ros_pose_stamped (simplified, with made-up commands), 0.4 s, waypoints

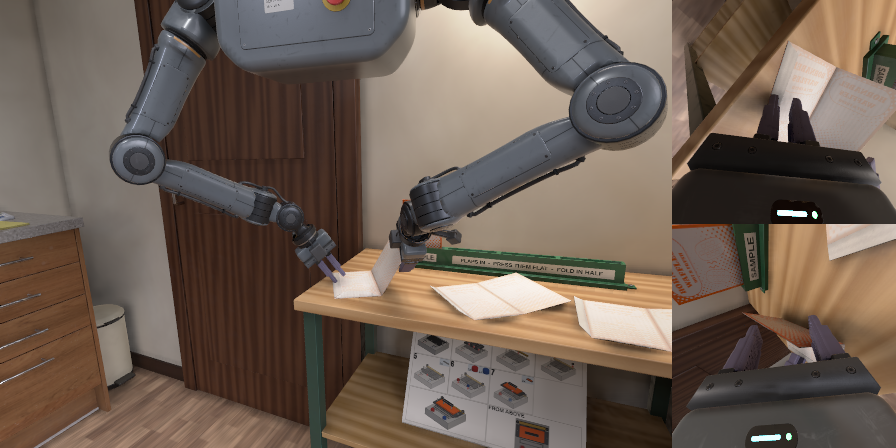R 210 -122 896, 76 26 -60, -57 -20 -80, 66. L 236 59 821, 30 -49 -82, 42 -70 58, 17. Base. Camera -692 -223 1164, 94 28 -21, 28 -96 -3
right_pose: {position: {x: 0.2103, y: -0.1217, z: 0.8957}, orientation: {x: -0.728, y: 0.520, z: -0.260, w: 0.362}}
right_gripper: {position: 0.0660}
left_pose: {position: {x: 0.2358, y: 0.0591, z: 0.8213}, orientation: {x: 0.919, y: 0.252, z: 0.083, w: 0.291}}
left_gripper: {position: 0.0174}
base: {forward: 0.0000, left: 0.0000, turn_left: 0.000}

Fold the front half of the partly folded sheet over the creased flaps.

right_pose: {position: {x: 0.1982, y: -0.0656, z: 0.9061}, orientation: {x: -0.728, y: 0.520, z: -0.261, w: 0.363}}
left_pose: {position: {x: 0.2343, y: 0.0594, z: 0.8142}, orientation: {x: 0.920, y: 0.252, z: 0.079, w: 0.288}}
left_gripper: {position: 0.0185}
